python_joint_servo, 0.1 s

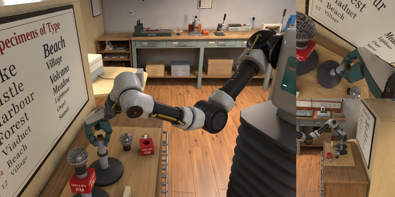R joints 49 -9 72 -30 -91 34, 638 -219 150, 0 0 -100, 80 -60 0, 17, tips 15 29 124, 24 60 125, 6 62 125, -10 41 57, -22 41 51. Torso joints 433. Base. Camera 717 385 597, -35 -82 -45, -92 40 -3
arm.servo_j([0.853, -0.157, 1.251, -0.516, -1.580, 0.591])
arm.gripper.move(0.017)
arm.move_thumb(0.015, 0.029, 0.124)
arm.move_index(0.024, 0.060, 0.125)
arm.move_middle(0.006, 0.062, 0.125)
arm.move_ring(-0.010, 0.041, 0.057)
arm.move_little(-0.022, 0.041, 0.051)
torso.move(0.433)
base.move(0.000, 0.000, 0.000)

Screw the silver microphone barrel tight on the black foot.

arm.servo_j([0.930, -0.193, 1.056, -0.702, -1.659, 0.965])
arm.gripper.move(0.004)
arm.move_thumb(0.015, 0.030, 0.124)
arm.move_index(0.024, 0.059, 0.125)
arm.move_middle(0.005, 0.062, 0.125)
arm.move_ring(-0.010, 0.040, 0.058)
arm.move_little(-0.022, 0.041, 0.052)
